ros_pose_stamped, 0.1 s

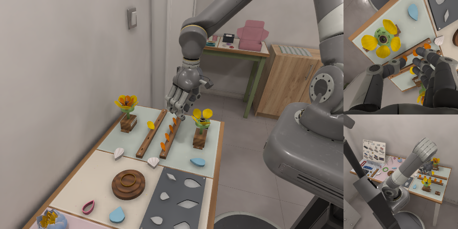R 484 5 171, -1 0 -100, 24 97 0, 18, tips 0 1 168, 30 46 178, 0 43 178, -30 46 178. Camera 138 591 602, 48 -67 -57, -80 -60 5
pose: {position: {x: 0.4840, y: 0.0051, z: 0.1707}, orientation: {x: -0.120, y: -0.993, z: 0.001, w: 0.003}}
gripper: {position: 0.0179}
thumb: {thumb_x: 0.0000, thumb_y: 0.0014, thumb_z: 0.1679}
index: {index_x: 0.0303, index_y: 0.0464, index_z: 0.1780}
middle: {middle_x: 0.0000, middle_y: 0.0426, middle_z: 0.1779}
ring: {ring_x: -0.0303, ring_y: 0.0464, ring_z: 0.1782}

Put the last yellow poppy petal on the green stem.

pose: {position: {x: 0.5261, y: 0.0161, z: 0.1556}, orientation: {x: -0.312, y: -0.950, z: 0.000, w: -0.003}}
thumb: {thumb_x: 0.0000, thumb_y: 0.0013, thumb_z: 0.1678}
index: {index_x: 0.0303, index_y: 0.0472, index_z: 0.1785}
middle: {middle_x: 0.0000, middle_y: 0.0431, middle_z: 0.1778}
ring: {ring_x: -0.0303, ring_y: 0.0472, ring_z: 0.1779}
